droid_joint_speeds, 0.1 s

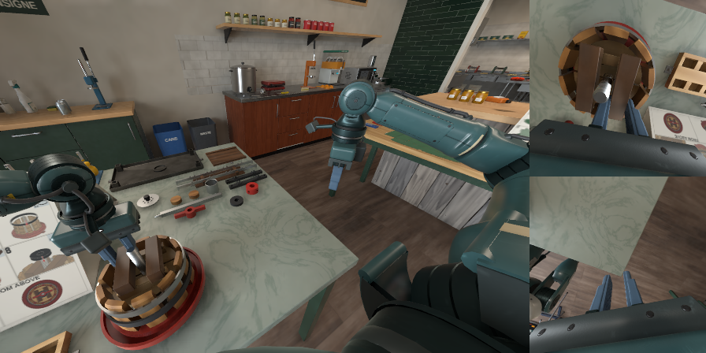R joints 115 86 -96 118 101 -106 -2, 338 -397 251, -1 0 -100, 57 -82 0, 21. L joints 102 31 -102 100 -81 82 67, 453 107 166, 0 0 -100, 0 100 0, 25. Torso joints 402. Base. Camera 105 -45 528, 71 -42 -57, -51 -86 0

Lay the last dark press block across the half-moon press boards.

[0.00, 0.00, 0.00, 0.00, 0.00, 0.00, 0.00, 0.81, -0.03, 0.00, -0.02, 0.01, -0.03, -0.03, 0.01, 0.99, 0.000, 0.000, 0.000, 0.00]
